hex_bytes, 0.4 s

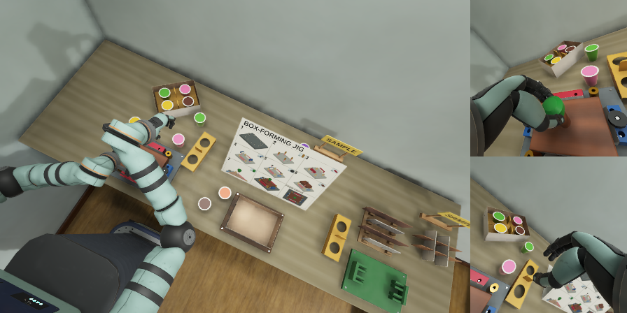R -153 696 301, 3 100 5, 57 -6 82, 34, tips 12 16 104, 18 62 105, 3 63 105. L -267 837 260, 31 95 3, 9 1 -100, 31, tips 14 -18 104, 19 -61 105, 4 -61 105. Base. Camera 964, 10 95 30, 99 -11 0

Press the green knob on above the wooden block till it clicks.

80280C8098008008009268008008008008008008008008008457F573F800800800CC2800800800800800800800800800800800800
